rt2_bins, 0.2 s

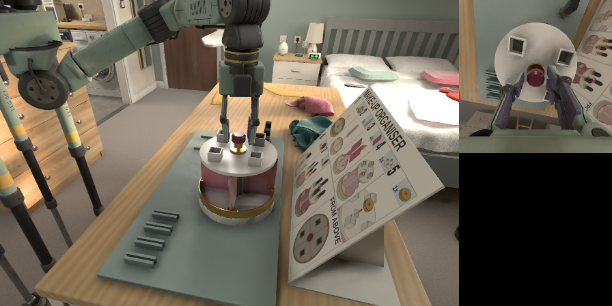R 779 -89 200, 0 0 -100, 97 24 0, 41. Base. Camera 860 -587 458, -17 84 -52, 98 21 1

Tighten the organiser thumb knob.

0 128 128 128 128 128 70 251 128 128 128
